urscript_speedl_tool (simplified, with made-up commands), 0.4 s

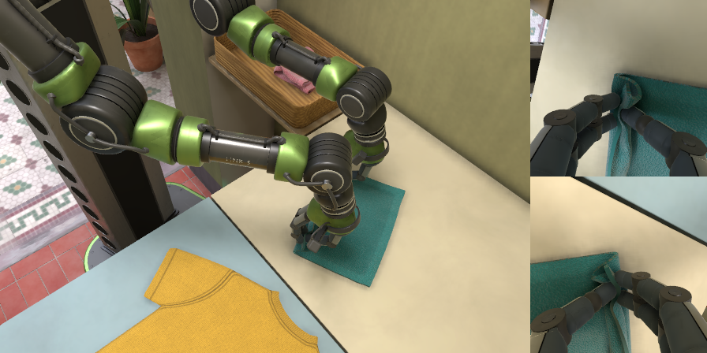R 79 746 422, -34 93 16, -83 -38 41, 0, tips 0 -11 144, 12 4 146, -12 4 147. L 156 745 582, -34 93 17, 83 38 -41, 1, tips 0 12 145, 12 -7 148, -12 -6 148. Base. Camera 776, 0 79 61, 100 0 0

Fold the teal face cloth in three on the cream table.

right: speedl(in_tool([0.000, -0.003, -0.002, 0.00, 0.00, 0.00]), a=5)
right: rq_move(222)
right: set_thumb([0.000, -0.050, 0.013])
right: set_index([0.000, 0.062, 0.012])
right: set_middle([0.000, 0.064, 0.011])
left: speedl(in_tool([0.000, 0.002, 0.000, 0.00, 0.00, 0.00]), a=5)
left: rq_move(223)
left: set_thumb([0.000, 0.053, 0.014])
left: set_index([0.000, -0.059, 0.011])
left: set_middle([0.000, -0.061, 0.010])
set_base([0.000, 0.000, 0.000])
